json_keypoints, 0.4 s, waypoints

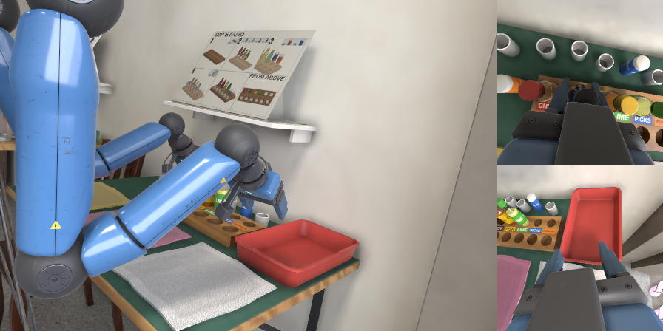R 484 -256 159, 74 20 -64, 26 -97 0, 70. L 645 144 96, 62 0 -79, 0 -100 0, 42. Base. Camera -108 -700 384, 74 64 -19, 67 -73 15
{"right": {"points": [395.4, -280.3, 236.4, 472.3, -212.9, 159.1, 495.6, -299.7, 159.0]}, "left": {"points": [571.0, 144.3, 190.4, 644.8, 113.4, 95.8, 644.9, 175.2, 95.9]}, "base": [0.0, 0.0, 0.000]}

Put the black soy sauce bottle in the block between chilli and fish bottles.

{"right": {"points": [395.5, -280.4, 236.5, 472.4, -213.0, 159.3, 495.8, -299.8, 159.1]}, "left": {"points": [571.2, 145.1, 187.3, 645.2, 115.7, 93.1, 645.3, 172.8, 92.6]}, "base": [0.1, 0.0, 0.000]}
